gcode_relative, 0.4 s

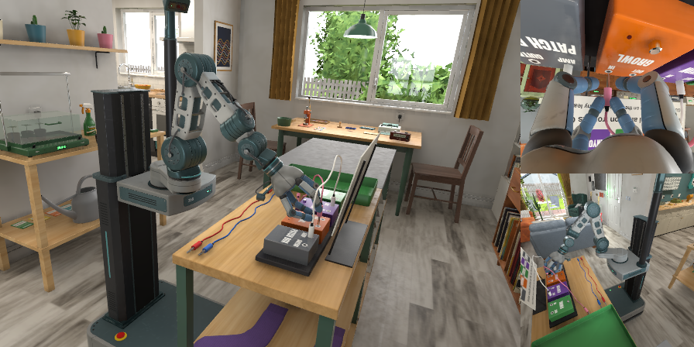R 650 -41 121, 74 18 -65, 25 83 51, 32, tips 0 -32 157, 32 0 157, 0 19 157, -19 0 157. Base. Camera 899 -949 517, -41 86 -31, 89 45 6

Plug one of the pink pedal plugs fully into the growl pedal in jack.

G91 G1 X0.1 Y0.4 Z-7.7 A0.0 B0.0 C0.0 S17.8
